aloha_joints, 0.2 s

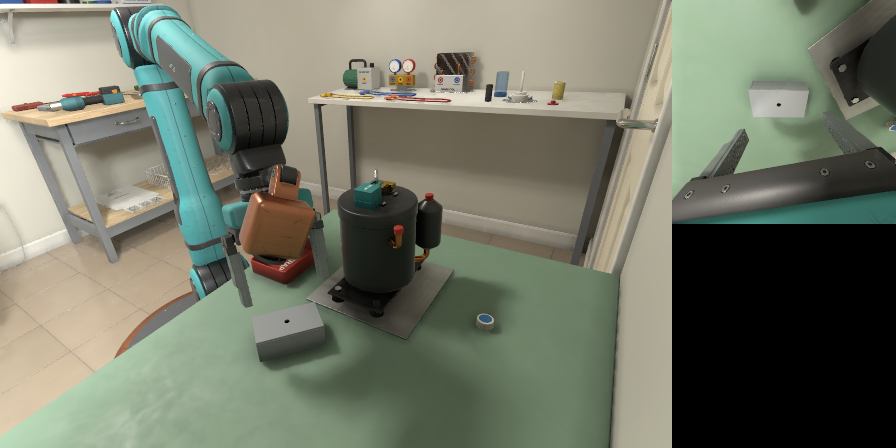R joints 42 -19 125 -3 59 4, 385 -311 100, 17 -22 -96, 71 70 -4, 104. Camera 572 -703 407, -24 86 -46, 97 23 -7
[0.741, -0.339, 2.175, -0.057, 1.024, 0.066, 0.95]

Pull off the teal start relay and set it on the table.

[0.722, -0.356, 2.102, -0.006, 1.103, -0.357, 0.82]
